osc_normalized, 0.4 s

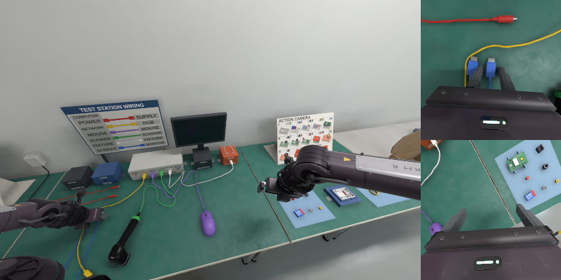R 497 -168 179, 34 0 -94, 0 -100 0, 110. L 297 587 15, 31 13 -94, 38 -92 0, 36. Base. Camera 138 21 710, 76 17 -63, 22 -98 0

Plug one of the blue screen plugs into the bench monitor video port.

[0.000, 0.000, 0.000, 0.000, 0.000, 0.000, -1.00, 0.000, 0.000, 0.000, 0.000, 0.000, 0.000, 1.00, 0.000, 0.000, 0.000]
